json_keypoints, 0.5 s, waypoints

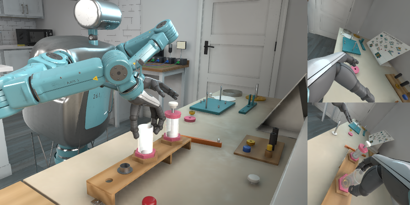R 504 -312 124, -1 0 -100, 52 85 -1, 49, tips 15 14 124, 24 79 125, 6 79 125. L 463 92 135, 84 -32 -43, -25 -94 22, 96, tips 15 12 123, 21 -106 124, 4 -106 125. Base. Camera 741 -943 400, -31 91 -27, 95 32 2
{"right": {"points": [505.0, -311.1, 244.4, 486.3, -341.2, 124.7, 522.4, -281.9, 124.2], "thumb": [15.1, 14.3, 124.2], "index": [24.2, 78.7, 125.2], "middle": [5.9, 78.6, 124.7]}, "left": {"points": [362.3, 131.3, 186.4, 448.6, 37.6, 147.2, 478.0, 147.0, 122.2], "thumb": [15.2, 12.0, 123.1], "index": [21.2, -105.7, 124.2], "middle": [4.1, -106.2, 125.3]}, "base": [0.0, 0.0, 0.000]}

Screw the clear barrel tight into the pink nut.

{"right": {"points": [503.7, -310.0, 244.6, 515.2, -339.5, 124.8, 492.4, -282.0, 124.4], "thumb": [15.1, 19.3, 124.2], "index": [24.2, 73.7, 125.2], "middle": [6.9, 74.6, 124.7]}, "left": {"points": [362.6, 131.6, 186.4, 448.9, 38.0, 147.1, 478.3, 147.4, 122.1]}, "base": [-0.1, -0.1, 0.000]}
